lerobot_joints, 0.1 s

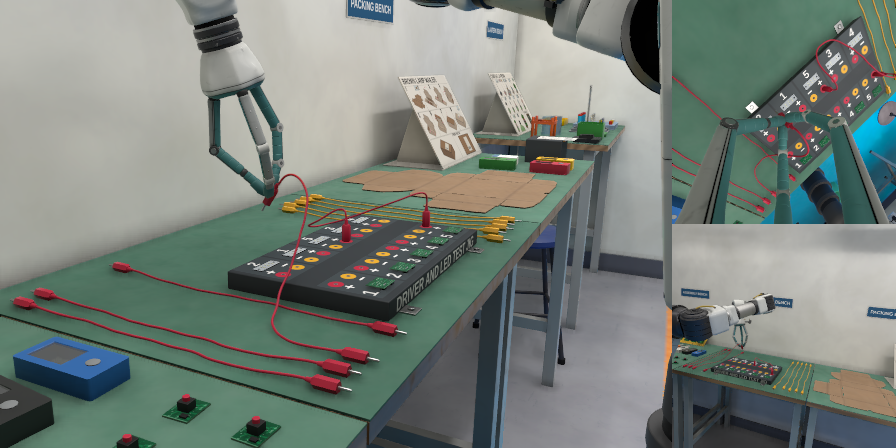R joints 116 27 -110 78 -75 100 28, 573 -144 929, -16 -25 -95, -93 -29 23, 2, tips 0 -4 197, 9 3 198, -9 3 198. Torso joints 251. Base. Camera 96 605 1102, 43 -87 -25, -90 -44 1
{"j1.pos": 116.4, "j2.pos": 27.2, "j3.pos": -109.8, "j4.pos": 78.2, "j5.pos": -74.6, "j6.pos": 100.3, "j7.pos": 28.2, "grip.pos": 1, "thumb_x.pos": 0.0, "thumb_y.pos": -3.9, "thumb_z.pos": 197.1, "index_x.pos": 8.7, "index_y.pos": 2.5, "index_z.pos": 198.2, "middle_x.pos": -9.0, "middle_y.pos": 2.8, "middle_z.pos": 198.2, "t1.pos": 251.3, "forward.pos": 0.0, "left.pos": 0.0, "turn_left.pos": 0.0}

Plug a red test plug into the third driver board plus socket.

{"j1.pos": 116.1, "j2.pos": 29.3, "j3.pos": -113.3, "j4.pos": 78.2, "j5.pos": -70.3, "j6.pos": 106.6, "j7.pos": 21.8, "grip.pos": 0, "thumb_x.pos": 0.0, "thumb_y.pos": -1.1, "thumb_z.pos": 196.0, "index_x.pos": -2.6, "index_y.pos": -1.4, "index_z.pos": 194.2, "middle_x.pos": 3.0, "middle_y.pos": -1.1, "middle_z.pos": 194.1, "t1.pos": 252.6, "forward.pos": 0.1, "left.pos": 0.0, "turn_left.pos": 0.0}
